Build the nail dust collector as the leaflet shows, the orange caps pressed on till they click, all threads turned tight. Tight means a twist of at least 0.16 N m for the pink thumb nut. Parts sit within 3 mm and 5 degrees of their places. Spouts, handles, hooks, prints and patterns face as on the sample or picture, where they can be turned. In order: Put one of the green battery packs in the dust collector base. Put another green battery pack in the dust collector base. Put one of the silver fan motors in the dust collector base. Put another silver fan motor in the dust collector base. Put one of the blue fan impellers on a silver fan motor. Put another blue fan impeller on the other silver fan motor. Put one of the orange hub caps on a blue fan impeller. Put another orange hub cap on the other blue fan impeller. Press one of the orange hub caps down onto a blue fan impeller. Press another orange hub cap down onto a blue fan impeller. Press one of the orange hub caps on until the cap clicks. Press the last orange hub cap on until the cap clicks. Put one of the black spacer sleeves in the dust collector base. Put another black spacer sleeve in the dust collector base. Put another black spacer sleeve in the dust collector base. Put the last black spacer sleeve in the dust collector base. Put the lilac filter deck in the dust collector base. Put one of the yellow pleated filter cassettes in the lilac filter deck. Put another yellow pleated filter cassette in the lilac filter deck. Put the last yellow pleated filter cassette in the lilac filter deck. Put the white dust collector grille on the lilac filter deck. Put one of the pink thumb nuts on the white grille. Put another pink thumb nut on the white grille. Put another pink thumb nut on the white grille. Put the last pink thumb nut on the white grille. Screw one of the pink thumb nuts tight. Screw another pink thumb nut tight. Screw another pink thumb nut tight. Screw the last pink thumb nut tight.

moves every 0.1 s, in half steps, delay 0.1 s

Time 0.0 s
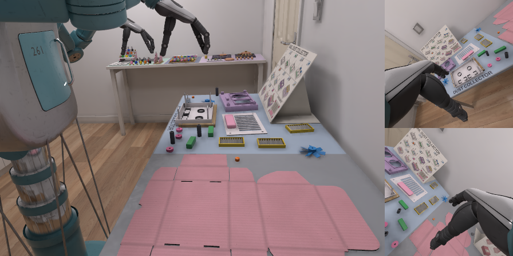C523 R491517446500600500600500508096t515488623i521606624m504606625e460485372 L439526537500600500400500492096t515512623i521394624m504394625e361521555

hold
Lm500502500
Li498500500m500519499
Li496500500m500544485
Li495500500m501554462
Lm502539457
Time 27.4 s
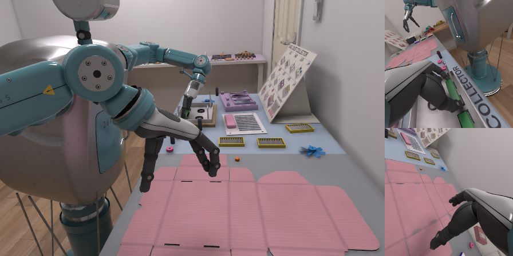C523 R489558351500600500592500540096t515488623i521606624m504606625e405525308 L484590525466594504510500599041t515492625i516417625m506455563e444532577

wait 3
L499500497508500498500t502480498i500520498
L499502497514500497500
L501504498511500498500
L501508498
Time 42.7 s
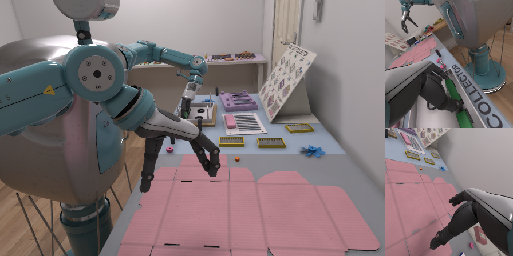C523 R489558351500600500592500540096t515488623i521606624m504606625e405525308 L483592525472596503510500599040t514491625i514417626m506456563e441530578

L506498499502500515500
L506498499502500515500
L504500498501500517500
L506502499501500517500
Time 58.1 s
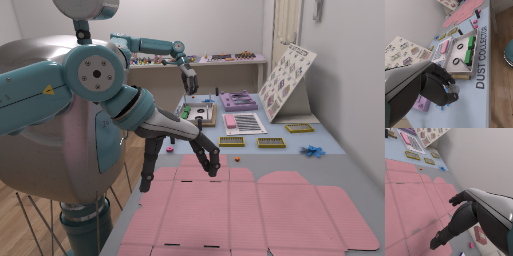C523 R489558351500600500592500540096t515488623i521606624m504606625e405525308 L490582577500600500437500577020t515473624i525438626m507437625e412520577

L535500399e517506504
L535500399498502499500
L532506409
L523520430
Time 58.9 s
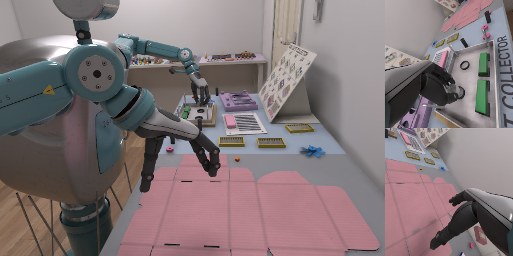C523 R489558351500600500592500540096t515488623i521606624m504606625e405525308 L502588545500600500437500578020t515473624i525438626m506437625e421522578

hold
hold
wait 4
L500504500499500502500
L500510500498500503500
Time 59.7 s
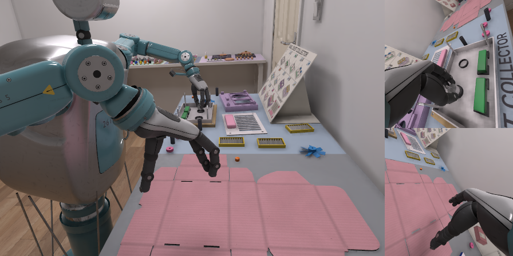C523 R489558351500600500592500540096t515488623i521606624m504606625e405525308 L502590545500600500437500578020t515473624i525438626m506437625e422522578

L500512500t503483495i497511496m500507498
L500510500
L500510500
L498512499
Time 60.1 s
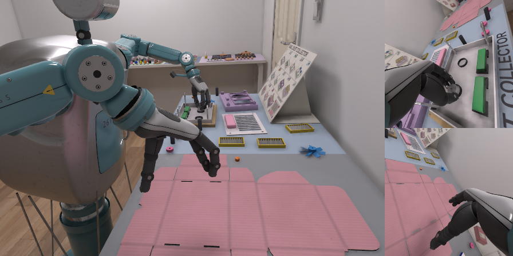C523 R489558351500600500592500540096t515488623i521606624m504606625e405525308 L502592546499600499437500578020t515473624i524438626m506438625e423522578

hold
hold
L499498502
L499492502
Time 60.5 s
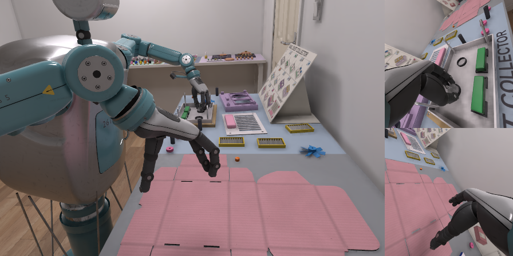C523 R489558351500600500592500540096t515488623i521606624m504606625e405525308 L502593545499600499437500578020t516473624i524438626m506438625e423523579

L500486500
L500484500
hold
hold
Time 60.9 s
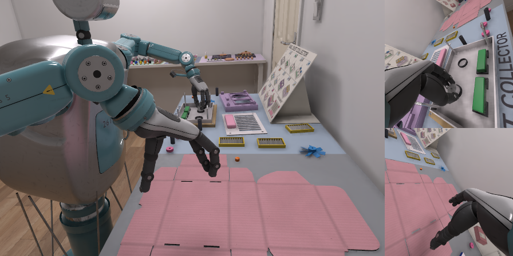C523 R489558351500600500592500540096t515488623i521606624m504606625e405525308 L502591545499600499437500578020t516473624i524438626m506438625e423522578

hold
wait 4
L498502499498500499500
L498508499499500497500
L500512500t501483495
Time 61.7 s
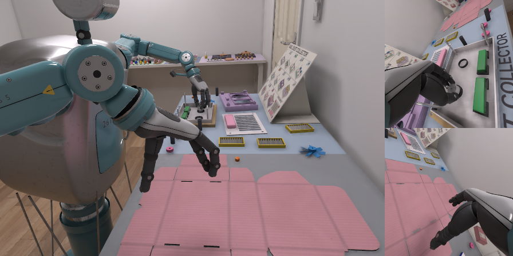C523 R489558351500600500592500540096t515488623i521606624m504606625e405525308 L502591545499600498437501578020t516473624i524438626m506438625e422522578

L500514500
L500510500
hold
hold
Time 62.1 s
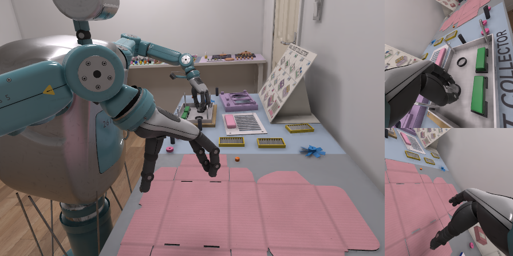C523 R489558351500600500592500540096t515488623i521606624m504606625e405525308 L502593545500600498437501578020t515473624i524438626m506438625e423522578

L500496500
L500490500
L500486500
L500486500
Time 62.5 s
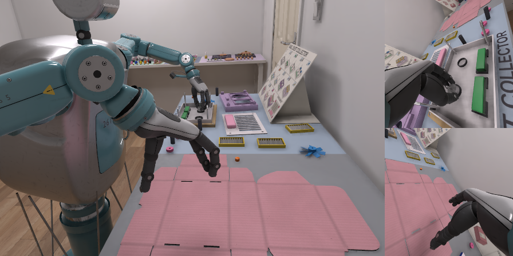C523 R489558351500600500592500540096t515488623i521606624m504606625e405525308 L502592545500600499437501578020t515473624i524438626m506438625e423522578

L500492500
hold
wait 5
L500504500
L500508500
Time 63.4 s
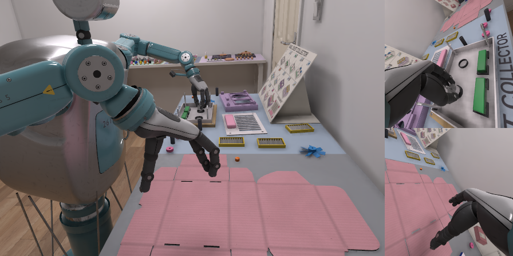C523 R489558351500600500592500540096t515488623i521606624m504606625e405525308 L502590545500600499437501578020t515473624i524438626m506438625e422522578

L500514500501500498500
L500514500
hold
L500502500
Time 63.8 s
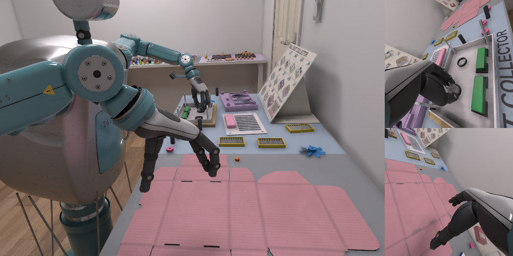C523 R489558351500600500592500540096t515488623i521606624m504606625e405525308 L502593545501600499437501578020t515473624i524438626m506438625e422522578

hold
hold
Lt500491498i499506499m500503499
L499500502t500499500i500501500m500501500
Lt500501500i500499500m500499500
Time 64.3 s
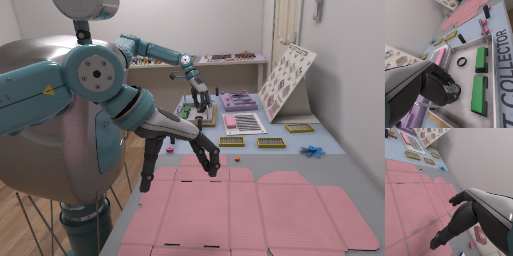C523 R489558351500600500592500540096t515488623i521606624m504606625e405525308 L502593545501600499437501578021t515473624i524437626m506438625e422522578

L500500500t500501500i500498500m500498500
Lt500502500i500498500m500497500
Lt500502500i500497500m500497500
Lt500506500i500492499m500491500
